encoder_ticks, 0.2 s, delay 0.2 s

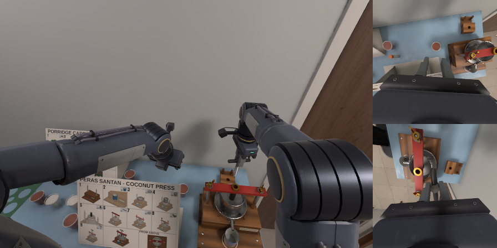R joints -49 39 -56 83 12 73 -104, 500 -159 314, 1 0 -100, 98 18 1, 21. L joints -38 13 -15 110 -25 46 21, 449 102 320, 37 -10 -92, -26 -97 0, 32. Torso joints 573. Base. Camera 60 9 802, 80 8 -59, 10 -100 0
1486,2486,1409,2991,2181,2880,869,21,1617,2191,1882,3299,1760,2567,2290,32,573,0,0,2048

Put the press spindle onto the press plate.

1358,2374,1374,3091,2100,2894,846,10,1618,2192,1882,3298,1760,2566,2289,32,573,0,0,2048
